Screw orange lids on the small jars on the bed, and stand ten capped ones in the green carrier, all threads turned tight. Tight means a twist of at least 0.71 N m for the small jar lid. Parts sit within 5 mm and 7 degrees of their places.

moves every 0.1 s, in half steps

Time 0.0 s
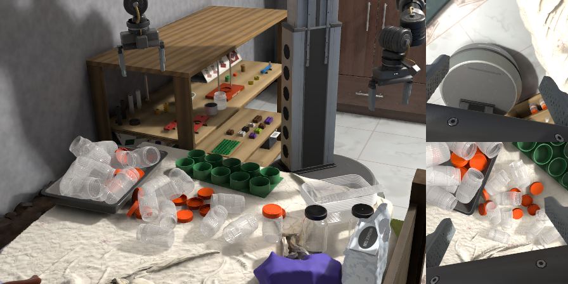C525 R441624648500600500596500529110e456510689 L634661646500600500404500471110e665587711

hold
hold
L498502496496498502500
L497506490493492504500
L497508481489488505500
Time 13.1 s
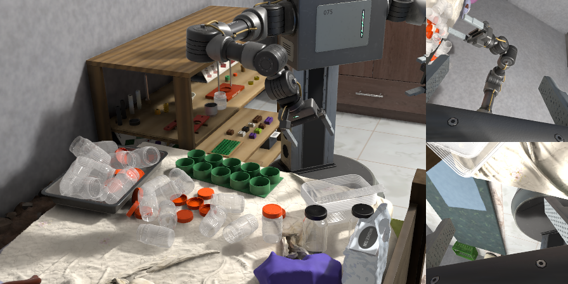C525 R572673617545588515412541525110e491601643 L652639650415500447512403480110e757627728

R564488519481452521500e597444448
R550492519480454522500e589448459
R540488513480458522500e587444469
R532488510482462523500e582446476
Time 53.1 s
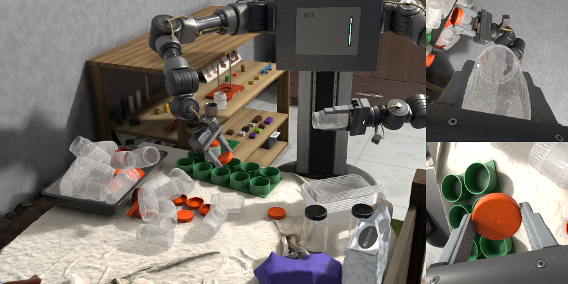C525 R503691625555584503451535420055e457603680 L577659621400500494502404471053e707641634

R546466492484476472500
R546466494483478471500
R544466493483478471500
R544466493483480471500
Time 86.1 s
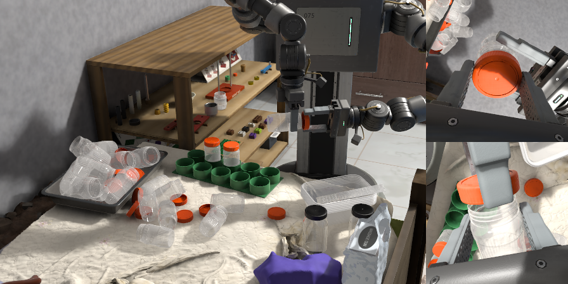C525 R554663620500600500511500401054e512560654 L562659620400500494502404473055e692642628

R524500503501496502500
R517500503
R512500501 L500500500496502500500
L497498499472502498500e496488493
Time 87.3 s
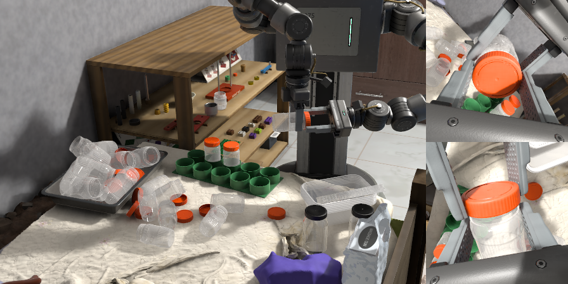C525 R556663620499600500510500401054e515560654 L562659620400501494494461592055e691636624

L496498500387502495500e486480489
L496498500385502494500
L496498500386502493500e486480489
L496498500387502495500e486482489
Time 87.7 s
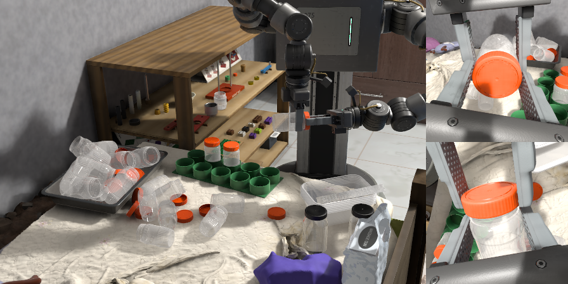C525 R557663620499600500510500401054e515560654 L562659620400501493494541591055e689632623

L496498500387502495500
L496498500387502495500e486480489
L497498499389502494500
L496498500402502494500
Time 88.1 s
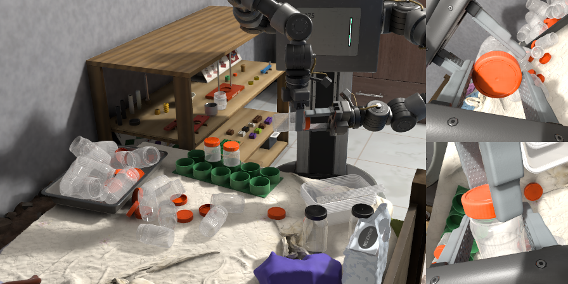C525 R557663620499600500510500401054e515561654 L562659620400500493498593536055e687629621

L496498500423502494500e487484493
L498498501456502498500
L497498499
L497500499496502500500
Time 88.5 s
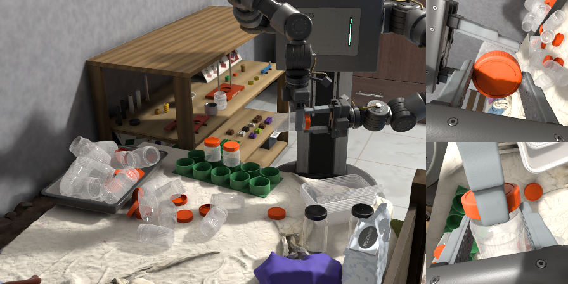C525 R557663620499600500510500401054e515560654 L562659620400500493499599511055e686627620

hold
hold
L497498499500502500521
hold
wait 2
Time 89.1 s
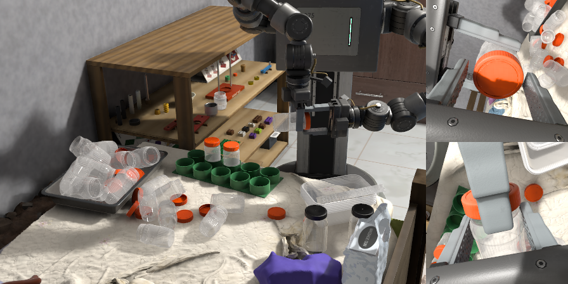C525 R557663620499600500512500401054e515560654 L562658620400500494499599510075e685627620

hold
hold
L501500502
R496500500 L510500502
R491500500 L523500502
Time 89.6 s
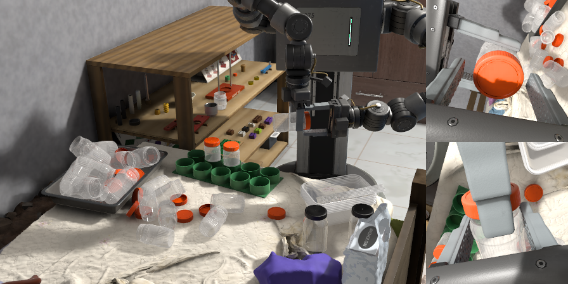C525 R557663620500600500512500401054e515560654 L562658620400500494500599510076e686627620

R487498500 L539500502
R484498499 L547498503
R481500498 L541498501
R483500497500504500500 L530500502504500500500e526490507
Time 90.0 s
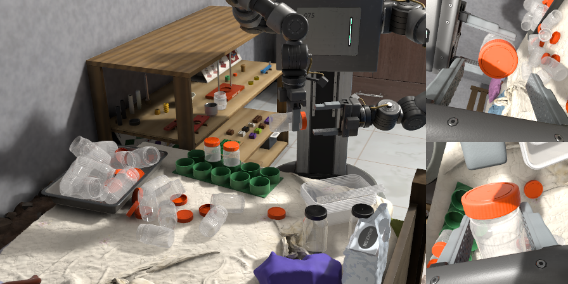C525 R554663620500600500512500401054e512560654 L571658621400500494500600510076e694626622

R490500498500526500500 L516502501526500502500e513498504
R497500499500552500500 L504500500553500502500e506504504
R500500500501578502500 L500500500579500505500
R500500500500596500500 L500500500599500505500e507510505
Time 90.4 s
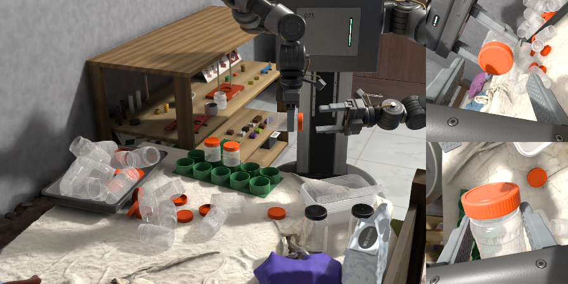C525 R552663620499600500478500402054e510562654 L573658621400500494498590543076e696626623

R500500500498604501500 L500500500609500507500
R500500500498606501500e491514496 L500498500611500506500e507508505
R501498502500606500500 L500500500608500505500
R501498502500606500500 L500500500608500505500e505510506
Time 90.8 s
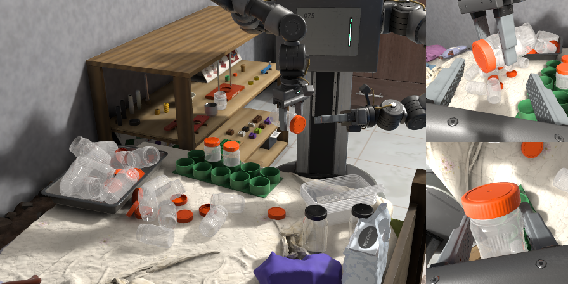C525 R552663620500600500417500444054e508566653 L573658621400500494494534594076e698629625

R500500500500606500500 L500500500609500507500
R499500498500604500500 L500500500609500507500e505512506
R500502500500606500500 L500500500609500507500
R500500500499606503500 L500498500608500505500e505508504
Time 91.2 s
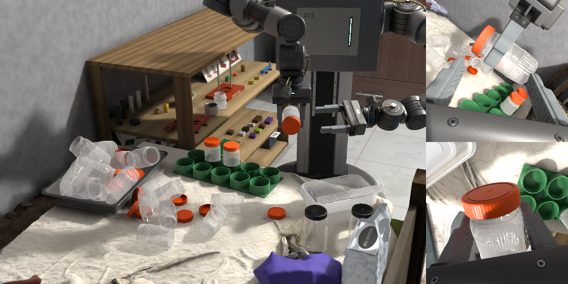C525 R552663620500600500401500517054e505570652 L573658621400500494495457590076e699632626

R501500502501606502500 L501500502610500504500
R500498500500606500500e495512498 L500498500609500507500e505510506
R498500501498606501500e501494502 L500500500609500507500
R500500500498604501500 L500500500606500506500
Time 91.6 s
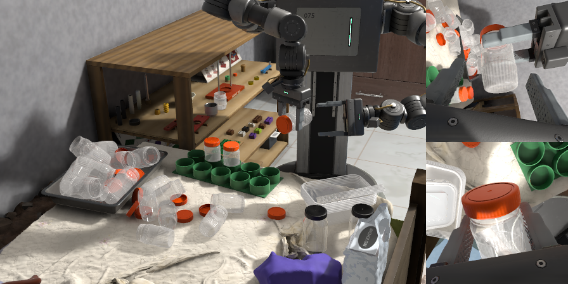C525 R552663620499600500441500581054e505572651 L573658621400500494498405532076e700634627

R501500502500588500500e497504499 L501500502590500506500
R500500500500570500500 L500500500572500506500
R500500500500540500500 L498500501542500503500
R500500500500514500500
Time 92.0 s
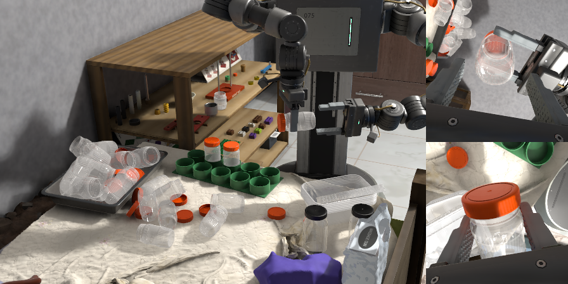C525 R552663620499600500487500599054e504573651 L573659621400500494501402481076e701636629

L500498500502500499500
hold
hold
R505498502500502500500 L496500500
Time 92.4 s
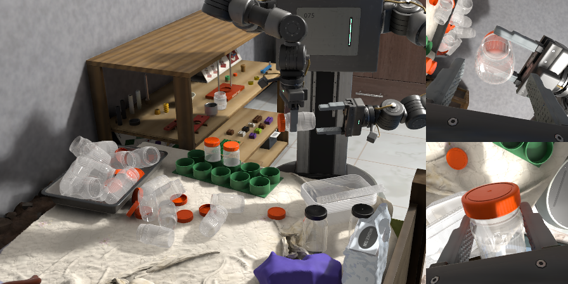C525 R552663620499600500488500599054e504573651 L573658621400500494501402480076e701636629

R512498501 L487500500
R521498503 L475500499e474500489
R529500503501502497500 L466500499
R535500502 L462500499
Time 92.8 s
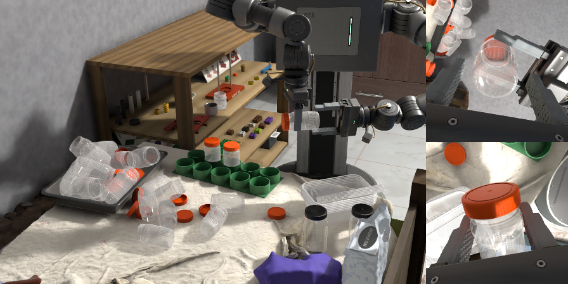C525 R556663620500600500489500599054e507573650 L568658621400500494501402480076e697636627

R534498501501502497500 L462500499
R525498501 L472500498
R516500501499502498500 L486500498500500500460
R507500501 L493500499500500500460
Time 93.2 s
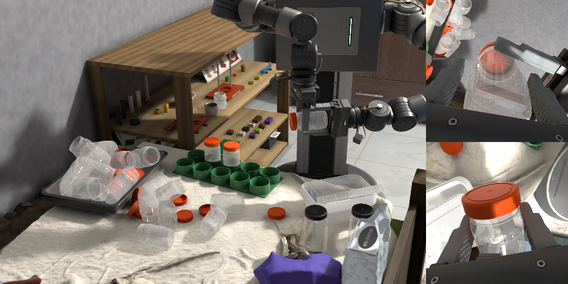C525 R562663620501600500491500600054e510574649 L562659620400500494501402480076e691638625

L496498500500500500460
L498500501500500500460
L500500500500500500460
L500500500500500500490
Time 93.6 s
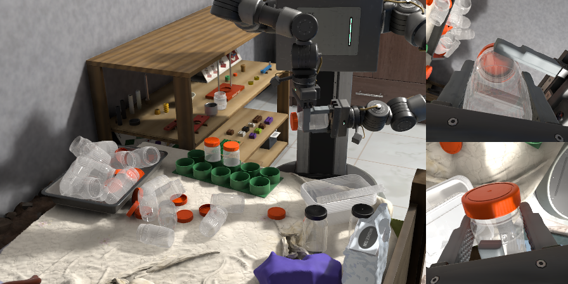C525 R562663620501600500491500600054e510574649 L562658620400500494501402480054e691638625

L500500500500500500490
L500500500500500500490
L500500500500500500490
hold
hold
R501500502500500500518
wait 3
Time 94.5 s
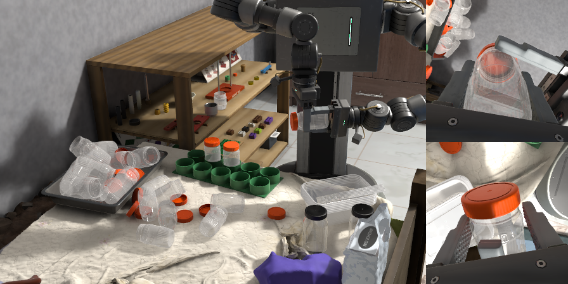C525 R562663620501600500491500600068e510574649 L562659620400500494501402480053e691638625

hold
hold
R496494500
R488486499
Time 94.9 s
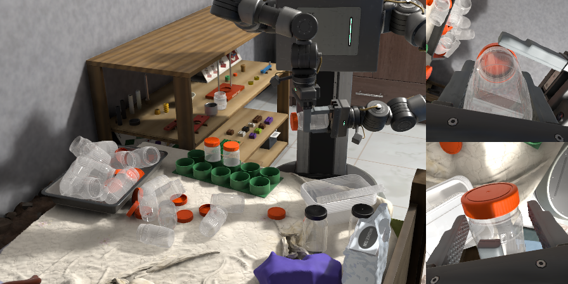C525 R562662620501600500491500600072e510574649 L562659620400500494501402480053e691638625

R477474498
R465464498500498496500
R461462498501498488500
R461468498501496479500
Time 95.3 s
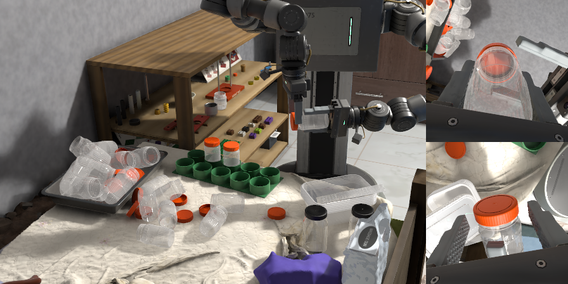C525 R555655620507600501490500600072e503571652 L562659620400500494501402480053e691638625

R468480498501496470500e417508536
R475494499502494465500
R482502500501494462500
R486504498500494460500
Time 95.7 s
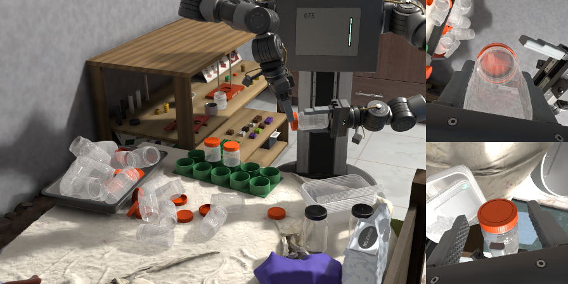C525 R550654620532595502486503599072e485575659 L562659620400500494501402480053e691638625

R486504498500494460500
R484504499501496462500
R484504499500496460500
R484502499498494461500
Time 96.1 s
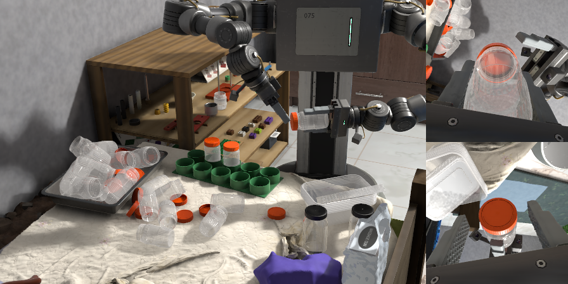C525 R547655619557582504484507598072e471587667 L562659620400500494501402480053e691638625

R482502500498494461500
R484500499498496461500
R484502499497496459500
R484500499497496459500
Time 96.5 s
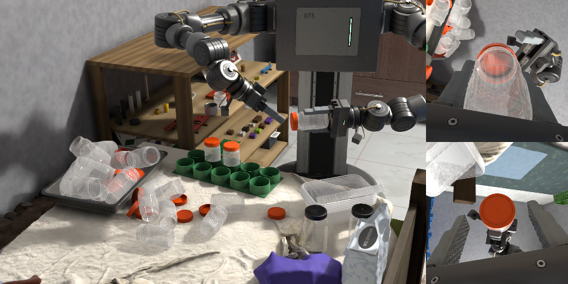C525 R544655619575566505483513598072e462598674 L562659620400500494501402480053e691638625

R487502500497498459504
R496502500497498459500
R505506502498498461500
R513508500496498462500
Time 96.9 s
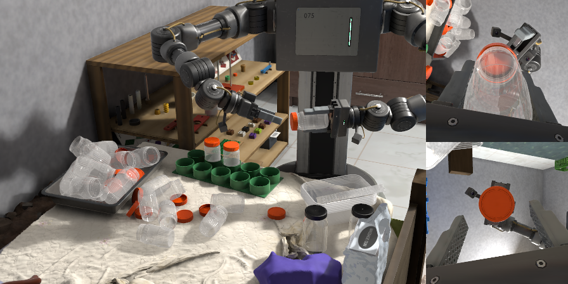C525 R543656619592538505486520597076e458611679 L562659620400500494501402480053e691638625

R518510500495498460500
R519510502495498460500
R517510503496498462500
R514508502496500466500
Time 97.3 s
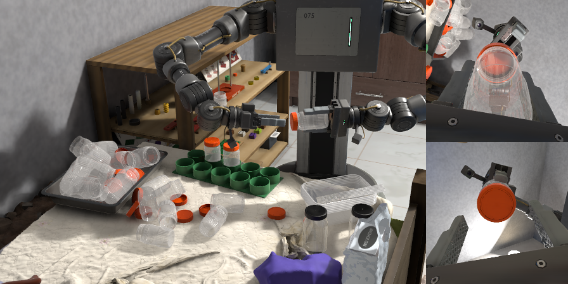C525 R546658620599511506491526596076e459626681 L562659620400500494501402480053e691638625

R512506501498500474500
R509504500500500482500
R507502501499500489500
hold
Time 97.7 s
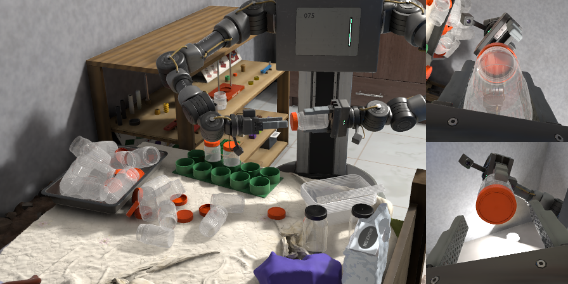C525 R548659620600500506494528596076e461634682 L562659620400500494501402480053e691638625

hold
hold
R507500501
R518500500e503496496
R530498501
